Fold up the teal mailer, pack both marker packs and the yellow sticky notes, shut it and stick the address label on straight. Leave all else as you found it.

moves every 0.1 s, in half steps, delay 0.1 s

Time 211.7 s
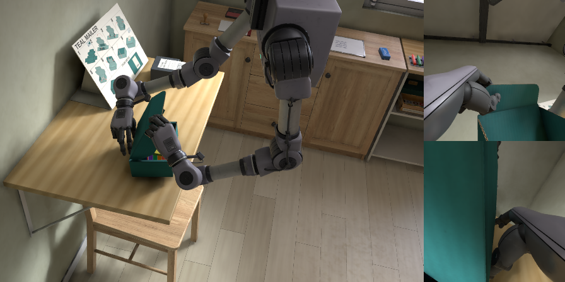C541 R455774553521591465487467406096t515488623i526603625m505606625r489540566l473538559e517714606 L478732537442514580521598498000t523448618i522438626m505446627r488457556l472459551e582726506

Rt500499500i501513494
Ri501514494
hold
Ri502514493
Rt500501500 L499510504499500491500
L499496504498500487500t499478486i498525489m500525485
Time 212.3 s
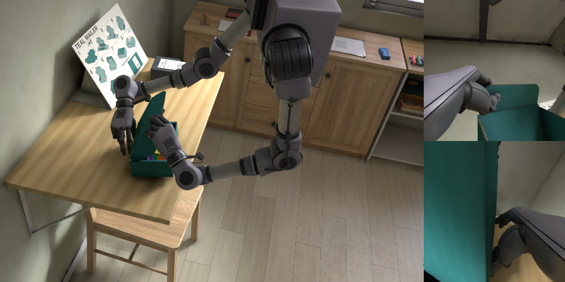C541 R455774553521591465487467406096t515487623i526607624m505606625r489540566l473538559e518714606 L478732537442514580521598498000t523448618i522438626m505446627r488457556l472459551e582726506

L494490504499500480500t499488494i499512496m500512494
L486490503500498477500t500499499i500499500m500499500
Ri501506497 L479488505500498470500t500500499
Ri500504498 L475484504501500468500i500499500m500498500
Rt501502501i500501499 L476480502499500468500t499500500
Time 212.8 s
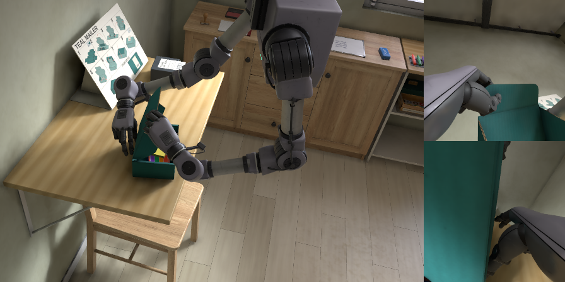C541 R457774552522591464489466407096t514487622i527614621m505606625r489540566l473538559e518714606 L475728537446527580541591497000t524450618i522436626m505446627r488457556l472459551e585725506

Ri500496502 L478476501499498468500t499501500i500500499m500498500
Ri499494503 L481474499498496470500t498506501i500496499m500494500r500500501l500500501
Ri499495502 L481474499495494473500t495516503i501493499m500489499r500501505l500501504
L483476500494494475500t492521505r500503506l501503506
Rt501500500 L487480500496494475500t491521504i500499500r500502507l501502506
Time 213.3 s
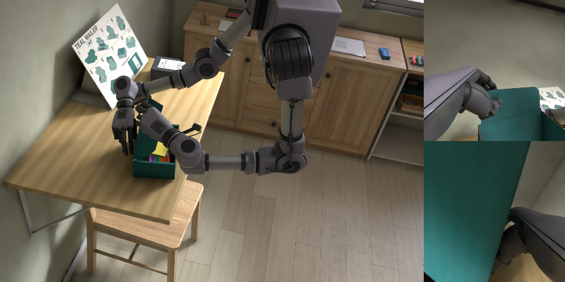C541 R457774552522591464490466407096t515488623i526607624m505606625r489540566l473538559e517714606 L469723537454544577565576496013t520462621i523430625m505437626r488458559l472460554e584726502

L492488499497496484500t492516502i500502500r500501505
L496496501498498493500t494510501i500504500l500500502
Rt502500500 Li500503500r500500502
Lt499501500
Lt501497500i500501500
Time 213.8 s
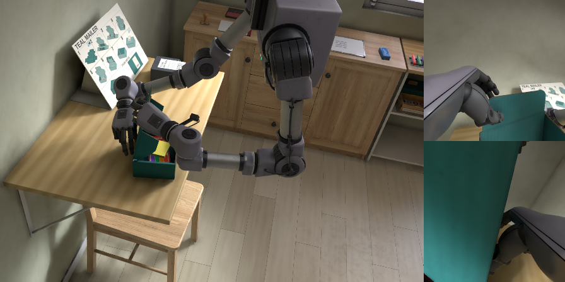C541 R457774552522591464490466407096t515488623i526606624m505606625r489540566l473538559e517714606 L468721537457550575573568496035t510483625i522433625m505434626r489460565l473462559e583726498

Rt501500499 Lt502495500
Rt501499499 Lt503494500
Rt500498498 Lt503493500
Rt500496498 L500502500t503493500
Lt502494500
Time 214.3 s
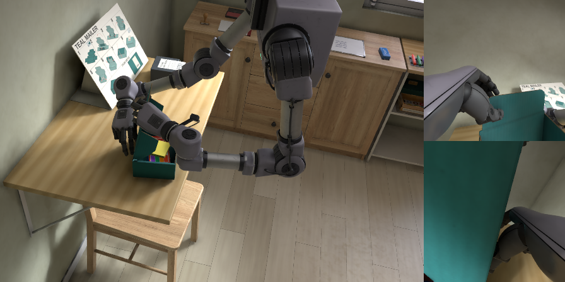C541 R457774552522591464490465407096t515487621i526606624m505606625r489540566l473538559e517714606 L468721537457550575573569496029t514477625i522433625m505434626r489460566l473462559e583726498

Lt502495499
Rt500498500 Lt501496499
hold
hold
R502500501t500500499 L519502501499498497500
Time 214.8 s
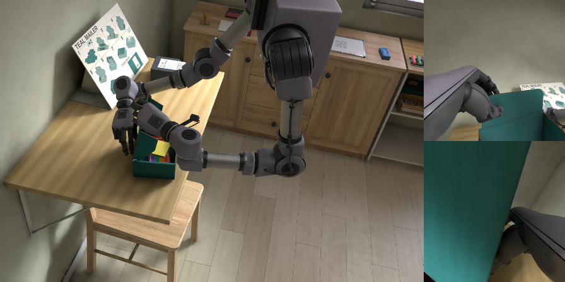C541 R457774552522591464490466407096t515484621i526606624m505606625r489540566l473538559e518714606 L468721537457550575573569496024t515472624i522433625m505434626r489460566l473462559e583726499

R503500503t500501500 L538506501498496493500t500499500i500501500m500502500
Rt500503502 L552512502498496489500t500498500m500502499
R503502503500498500500 L555516501498496487500t500491498i500504499m500505498r500500499l500500499
Rt500503502 L553522500498498489500t502478492i499511497m500511495r500500497l500500498
R502500501t500503501 L549524501497500490500t502475490i499512496m500512495l500500498
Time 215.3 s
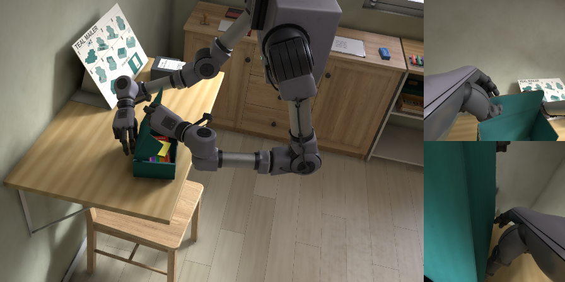C541 R457774553522591464491466407096t515486622i526606624m505606625r489540566l473538559e518714606 L480724538459555573578562498014t516466623i522436625m505437624r489460565l473462558e594723499

L536518500t499508502i500496501m500497502r500500501l500501502
L520512499501500498500t499510504i500496502m500496503
Rt501499500i500499500 L506506500t500497500i500503500m500502500r500499500l500499500
L502502501t502479491i499513496m500511495r500500497l500500497
Lt500504502i500499501m500499501r500500501l500500501
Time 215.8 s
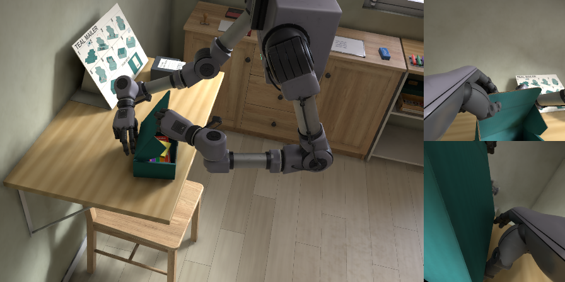C541 R457774553522591464491466407096t515488623i526605624m505606625r489540566l473538559e518714606 L486728538461556573580559498003t516460622i522441624m505442623r489459564l473462558e602720500

Lt500507503i500496501m500497502
Lt501491497i500505498m500504498r500500501l500500501
Lt504470485i499516494m500515493r500500497l500500497
Lt505463478i498520492m500518490l500500497
Lt505468480r500500497l500500497
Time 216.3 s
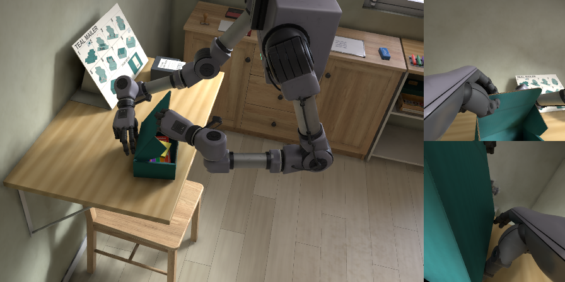C541 R457774553522591464491466407096t515488623i526605624m505606625r489540566l473538559e518714606 L486728538461556573581559498000t516456621i521443624m505444623r489460563l473463557e602720500

Lt505468480i499518492m500517491r500500497l500500498
Ll500500498
Li498519491r500499497l500500498
Lr500499497l500499498
L500500500499500502500
L494498500502502511500
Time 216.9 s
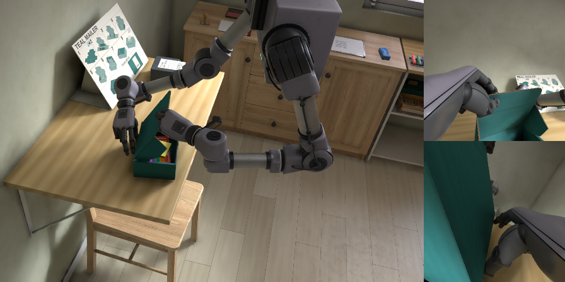C541 R457774553522591464491466407096t515488623i526605624m505606625r489540566l473538559e518714606 L486728538461556573580559498000t515456621i521444624m505445623r488459558l473462554e602720500

L487496500505504521500t506468480r500499498l500499498
L485494499505506527500
L485494499505506527500
L483496500505504527500
L483496500504504529500i498520490r500499500l500499499
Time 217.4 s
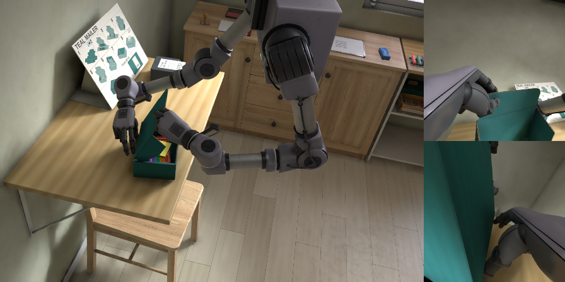C541 R457774553522591464491466407096t515488623i526605624m505606625r489540566l473538559e518714606 L483726537454545576568574497000t516456621i521443624m505447623r488458556l472461551e599721504

L485496501504504531500
L485496499502504530500t504469481i498522490m500513492
L485498501502502529500
L487498500500502528500
L487498502500502528500t502470481i498524488
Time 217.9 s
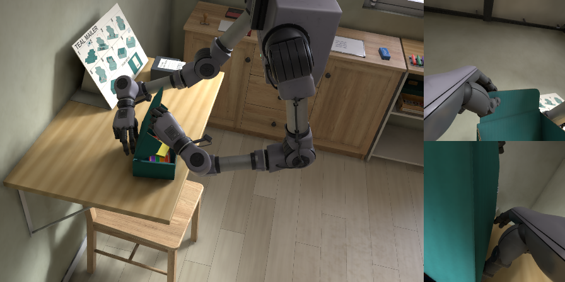C541 R457774553522591464491466407096t516488623i526605624m505606625r489540566l473538559e518714606 L479725537446529579545589498000t518455621i522441625m505447622r488457556l472460550e590724507

L485500499500500528500
L487506502501500532500
L489512500500500534500
Ri500498500 L496518501499500525500
Ri500497501 L504520501499500515500
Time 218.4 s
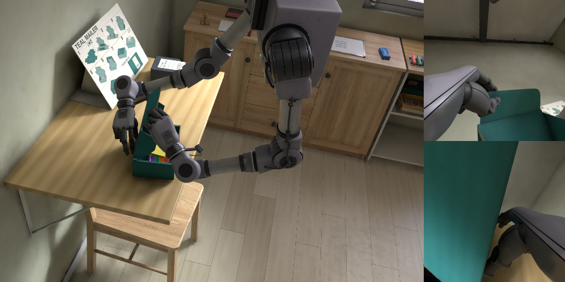C541 R457774553522591464490466407096t516488623i526605624m505606625r489540566l473538559e518714606 L475726538440513579518598498000t518455621i522440625m505448622r488457556l472460550e581726507

Ri500497501 L506516500t501471483m500512493
Ri500496501 L502510501499502502500
Ri499495501
Ri499494502 Lt500473484i498526487m500514492
Ri499493502
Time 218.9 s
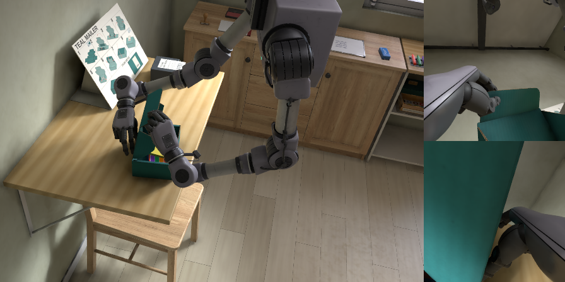C541 R457774553522591464490466407096t516488623i526602625m505606625r489540566l473538559e518714606 L476727537440508579510599498000t518453621i522440625m505446623r488457556l472460550e579726507

R502502501500500500500 L497508501
R503502503500502500500 L491514501499504504500
R502500505500504500500 L487520502498508510500
R504502506500504500500i500496501 L491526501499506508500
R504502506500504500500 L497530501
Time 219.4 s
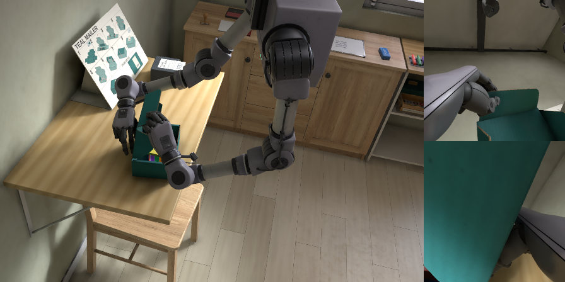C541 R457774553521591463488465407096t516488623i525598626m505606625r489540566l473538559e519715606 L474729538441505581506600498000t517453621i522440625m505446623r488457556l472460550e575727506

L504530501498500493500
L504528501499500485500
L504526501497502478500t502472483i498523488m500518490
L504524501497502478500
Rt500499500i500498500 L504516501499500485500i498520490m500520489
